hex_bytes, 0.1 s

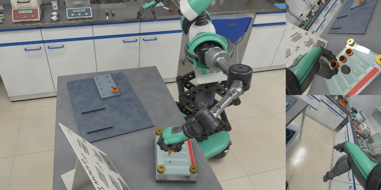R 48 638 1676, 0 100 0, -100 0 2, 96, tips 15 -12 123, 21 106 124, 4 106 125, -13 107 122, -28 104 102. L 127 749 632, 0 100 1, 96 1 -26, 19, tips 15 -29 124, 24 -64 125, 6 -63 125, -10 -41 58, -19 -36 58. Base. Camera 844, 2 61 79, 100 -3 0

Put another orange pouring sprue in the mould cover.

8008008008008008000008008008008008008008008008008008008008008008008007FE81681D80D801F56800800800800800800800800800800800800800800800800800800
